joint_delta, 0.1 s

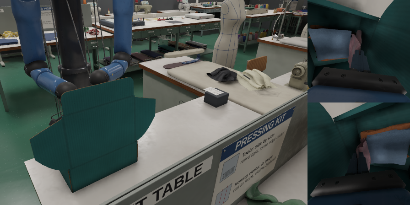R joints -6 -16 112 4 -69 -83, 436 -163 144, 44 11 -89, -90 6 -44, 6. L joints -47 1 99 -15 -77 -41, 425 -72 162, 45 -11 -89, 89 6 45, 2. Torso joints 841. Base. Camera 1174 -414 724, -70 54 -46, 60 80 3

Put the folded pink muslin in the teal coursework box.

R497480507501498498494 L485484508508496511498 B500500500
